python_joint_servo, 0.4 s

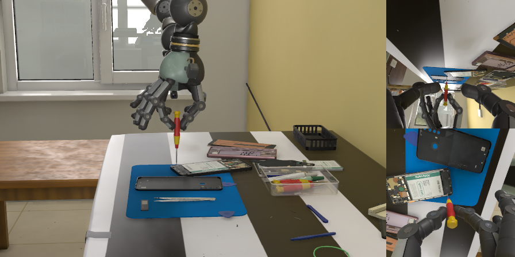R joints 97 -12 -122 99 -56 8 5, 341 89 802, -10 -4 -99, -96 -26 11, 5, tips 0 -13 144, 23 78 145, 0 11 146, -23 78 145. L joints 76 80 -120 112 -29 24 -63, 348 263 786, 0 -71 -70, 100 0 0, 29, tips 0 25 129, 23 -102 129, 0 -22 131, -23 -103 129. Torso joints 728. Base. Camera 307 -1061 1051, 6 97 -22, 100 -6 0
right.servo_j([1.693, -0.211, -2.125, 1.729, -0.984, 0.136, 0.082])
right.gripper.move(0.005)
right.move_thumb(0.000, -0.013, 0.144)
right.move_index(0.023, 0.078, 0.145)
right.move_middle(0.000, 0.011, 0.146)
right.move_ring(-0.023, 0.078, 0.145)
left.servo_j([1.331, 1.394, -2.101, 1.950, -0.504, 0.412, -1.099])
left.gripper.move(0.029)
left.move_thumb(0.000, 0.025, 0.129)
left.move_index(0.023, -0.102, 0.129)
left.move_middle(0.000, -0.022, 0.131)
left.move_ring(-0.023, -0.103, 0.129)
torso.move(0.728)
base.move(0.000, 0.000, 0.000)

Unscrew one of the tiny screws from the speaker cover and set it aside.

right.servo_j([1.662, -0.269, -2.083, 1.695, -1.118, 0.092, -0.823])
right.gripper.move(0.000)
right.move_thumb(0.000, 0.005, 0.136)
right.move_middle(0.000, -0.020, 0.128)
left.servo_j([1.339, 1.400, -2.099, 1.957, -0.513, 0.412, -1.096])
left.move_middle(0.000, -0.022, 0.130)
left.move_ring(-0.023, -0.102, 0.130)
torso.move(0.725)
